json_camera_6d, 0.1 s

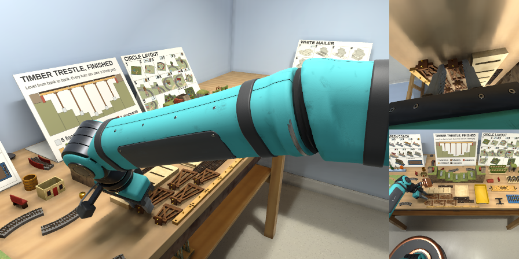R -124 176 676, 24 63 74, -89 -17 43, 34. Base. Camera 445, -1 -92 -38
{"arm": {"position": [-0.124, 0.176, 0.676], "rotation": [-0.398, 0.758, -0.516, -0.886, -0.172, 0.430], "gripper": 0.034}, "base": [0.000, 0.000, 0.000]}

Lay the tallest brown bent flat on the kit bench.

{"arm": {"position": [-0.124, 0.184, 0.678], "rotation": [-0.399, 0.755, -0.520, -0.886, -0.172, 0.430], "gripper": 0.029}, "base": [0.000, 0.000, 0.000]}
